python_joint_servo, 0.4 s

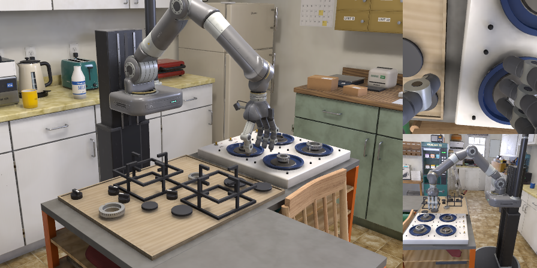R joints -3 40 4 89 -18 59 -103, 671 59 122, 1 2 -100, -6 100 2, 74, tips 0 -49 176, 30 48 178, 0 48 178, -30 48 178. Torso joints 809. Base. Camera 1625 -1164 645, -68 67 -30, 70 71 0
arm.servo_j([-0.044, 0.704, 0.065, 1.547, -0.311, 1.032, -1.790])
arm.gripper.move(0.074)
arm.move_thumb(0.000, -0.049, 0.176)
arm.move_index(0.030, 0.048, 0.178)
arm.move_middle(0.000, 0.048, 0.178)
arm.move_ring(-0.030, 0.048, 0.178)
torso.move(0.809)
base.move(0.000, 0.000, 0.000)

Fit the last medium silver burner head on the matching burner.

arm.servo_j([0.131, 0.619, 0.107, 1.719, -0.323, 0.942, -2.049])
arm.move_thumb(0.000, -0.050, 0.176)
arm.move_index(0.030, 0.048, 0.179)
arm.move_ring(-0.030, 0.048, 0.179)
